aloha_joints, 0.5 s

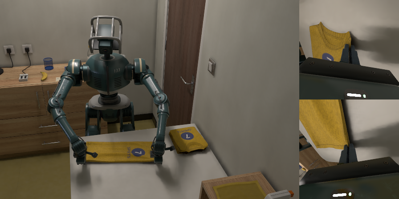R joints 78 17 -108 52 -68 87 -54, 483 -152 804, -46 4 -89, 89 -7 -46, 4. L joints 79 22 -116 37 -67 91 -81, 513 288 805, -46 3 -89, 89 -5 -46, 5. Torso joints 405. Base. Camera 1902 52 2077, -85 11 -51, 11 99 3
[1.379, 0.377, -2.018, 0.647, -1.177, 1.589, -1.409, 0.04, 1.362, 0.304, -1.893, 0.911, -1.189, 1.520, -0.946, 0.03, 0.405, 0.000, 0.000, 0.000]

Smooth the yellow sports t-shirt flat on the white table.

[1.396, 0.404, -2.020, 0.708, -1.187, 1.561, -1.378, 0.25, 1.373, 0.311, -1.897, 0.939, -1.202, 1.507, -0.931, 0.25, 0.405, 0.000, 0.000, 0.000]
